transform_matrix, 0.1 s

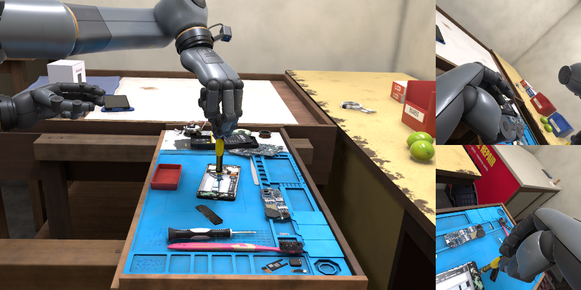R 726 -155 134, -2 -8 -100, 14 -99 8, 4, tips 16 35 123, 24 55 124, 6 56 124, -14 43 56. L 540 26 150, 89 -45 -6, -46 -89 -5, 42, tips 17 -17 124, 26 -76 124, 6 -75 124, -13 -41 66. Camera 451 -746 353, 39 85 -36, 91 -40 3
right matrix: 0.991 0.136 -0.015 0.726 0.135 -0.987 -0.082 -0.155 -0.026 0.079 -0.997 0.134; gripper: 0.004; thumb: 0.016 0.035 0.123; index: 0.024 0.055 0.124; middle: 0.006 0.056 0.124; ring: -0.014 0.043 0.056
left matrix: 0.032 -0.457 0.889 0.540 -0.076 -0.888 -0.453 0.026 0.997 -0.053 -0.063 0.150; gripper: 0.042; thumb: 0.017 -0.017 0.124; index: 0.026 -0.076 0.124; middle: 0.006 -0.075 0.124; ring: -0.013 -0.041 0.066

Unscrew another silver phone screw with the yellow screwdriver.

right matrix: 0.990 0.137 -0.016 0.727 0.136 -0.987 -0.082 -0.155 -0.027 0.079 -0.997 0.133; gripper: 0.000; thumb: 0.017 0.042 0.121; index: 0.024 0.051 0.124; middle: 0.006 0.051 0.123; ring: -0.013 0.043 0.056
left matrix: 0.032 -0.456 0.889 0.540 -0.076 -0.888 -0.453 0.026 0.997 -0.053 -0.063 0.150; thumb: 0.017 -0.017 0.123; index: 0.027 -0.076 0.124; middle: 0.006 -0.076 0.124
